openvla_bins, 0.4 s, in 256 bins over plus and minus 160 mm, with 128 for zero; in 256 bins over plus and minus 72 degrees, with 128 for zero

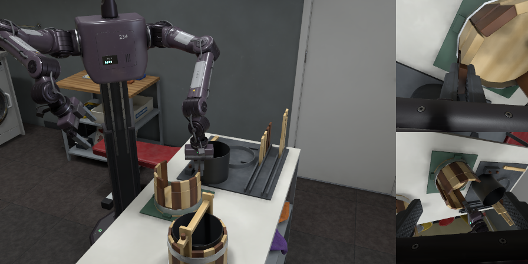R -375 -2 1262, 44 57 70, -3 -77 64, 110. L 5 163 1471, 1 89 45, -100 1 0, 9. Base. Camera 1778, -1 -89 -45

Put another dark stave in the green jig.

128 128 128 128 128 128 255 128 131 130 128 128 128 0 128 128 128
